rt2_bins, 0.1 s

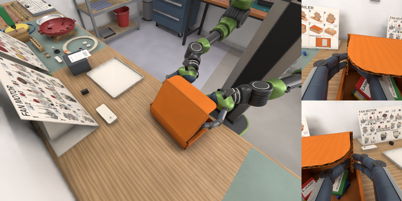R 589 -115 932, 97 1 -25, 1 -100 -1, 0, tips 0 -6 145, 12 10 146, -12 10 144. L 587 75 936, 97 7 -25, 8 -100 1, 0, tips 0 -1 142, 12 -17 146, -12 -17 146. Base. Camera 882 162 1391, -35 -48 -80, -81 59 1

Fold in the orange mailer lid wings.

0 127 128 126 128 128 128 255 128 128 128 128 128 128 128 128 128 127 128 127 127 126 128 255 128 128 128 128 128 128 128 128 128 128 128 128
